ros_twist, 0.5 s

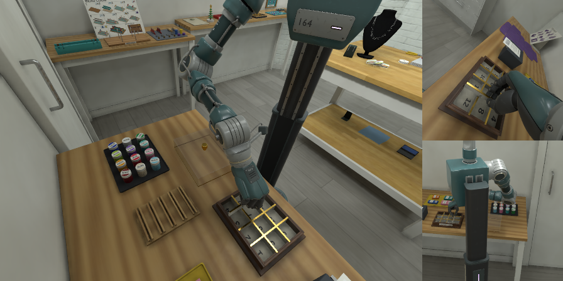R 411 39 65, -1 -3 -100, 36 93 -3, 0, tips 15 39 124, 23 53 125, 6 53 125, -10 40 62, -20 38 55. Base. Camera 735 96 586, -61 -38 -69, -56 83 4

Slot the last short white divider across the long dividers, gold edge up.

twist: {linear: {x: -0.001, y: 0.001, z: -0.007}, angular: {x: -0.04, y: -0.07, z: -0.01}}
gripper: {position: 0.000}
thumb: {thumb_x: 0.000, thumb_y: 0.000, thumb_z: 0.000}
index: {index_x: 0.000, index_y: 0.000, index_z: 0.000}
middle: {middle_x: 0.000, middle_y: 0.000, middle_z: 0.000}
ring: {ring_x: 0.000, ring_y: 0.000, ring_z: 0.000}
little: {little_x: 0.000, little_y: 0.000, little_z: 0.000}
cmd_vel: {linear: {x: 0.000, y: 0.000}, angular: {z: 0.000}}
